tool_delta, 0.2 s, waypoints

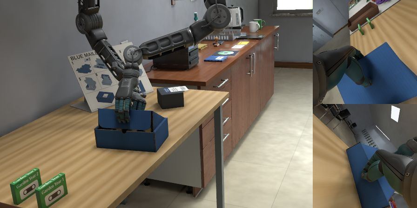R -124 594 1591, -18 80 -58, 51 -43 -74, 0, tips 14 41 124, 17 51 125, 6 44 68, -10 41 60. L -153 516 1475, 3 100 9, 32 -9 94, 67, tips 15 -6 124, 21 -89 126, 4 -88 125, -12 -88 122. Base. Camera 644, -2 31 95, 100 7 0

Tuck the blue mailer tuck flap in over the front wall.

R499500500500500500500t500503499i500498499m500500500r500500500 L500493511488500500496t500499500i500503500m500503500r500502500 B500500500
